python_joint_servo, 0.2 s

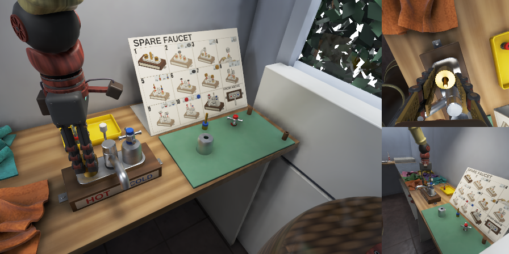R joints -43 24 39 87 0 30 -51, 441 384 967, 1 0 -100, 100 8 1, 39. Torso joints 380. Camera 57 256 1350, 76 -20 -62, -19 -98 9
arm.servo_j([-0.754, 0.416, 0.672, 1.520, -0.008, 0.522, -0.890])
arm.gripper.move(0.039)
torso.move(0.380)

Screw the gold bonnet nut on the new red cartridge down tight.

arm.servo_j([-0.753, 0.414, 0.673, 1.521, 0.003, 0.521, -0.403])
arm.gripper.move(0.054)
